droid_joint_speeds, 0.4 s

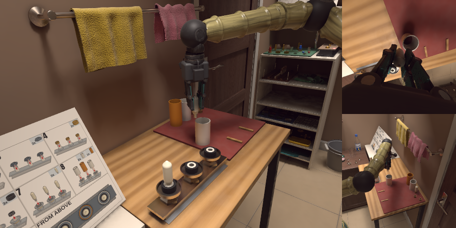R joints 123 32 67 93 -64 -85 -80, 777 -106 1023, 1 -1 -100, -72 -70 0, 22. Torso joints 500. Camera 444 556 1315, 50 -76 -41, -85 -53 -6

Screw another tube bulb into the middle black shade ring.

[-0.09, -0.22, 0.27, 0.07, 0.00, -0.06, -1.08, 0.89, -0.002]
